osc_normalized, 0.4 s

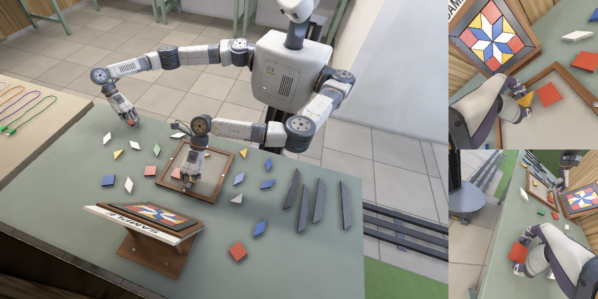R 528 -543 22, 0 -1 -100, 11 99 -1, 54, tips 15 12 124, 24 81 126, 7 81 125, -10 40 66, -21 39 60. L 638 -108 32, 0 -2 -100, -98 -22 0, 26, tips 15 -27 124, 24 -68 125, 6 -68 125, -10 -42 56, -22 -42 51. Base. Camera 972 234 786, -54 -31 -78, -53 85 3

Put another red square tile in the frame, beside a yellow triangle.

[0.005, -0.001, -0.036, 0.000, 0.000, 0.000, -0.12, 0.000, 0.000, 0.000, 0.000, 0.000, 0.000, 0.000, 0.000, 0.000, 0.000, 0.000, 0.000, 0.000, 0.000, 0.000, 0.001, -0.001, -0.046, 0.000, 0.000, 0.000, 0.78, 0.000, 0.000, 0.000, 0.000, 0.000, 0.000, 0.000, 0.000, 0.000, 0.000, 0.000, 0.000, 0.000, 0.000, 0.000, 0.000, 0.000, 0.000]
